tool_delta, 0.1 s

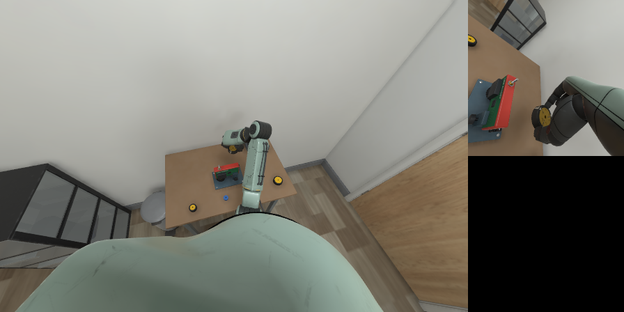R -6 653 526, 7 95 32, -96 -3 28, 31, tips 20 22 149, 19 91 150, 8 54 76, -14 51 67. Base. Head 26 54. Camera 854, 0 81 59, 100 0 0

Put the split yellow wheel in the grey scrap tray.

R457480518502499506485t501519497i502481497m500500501r500499501 E500500
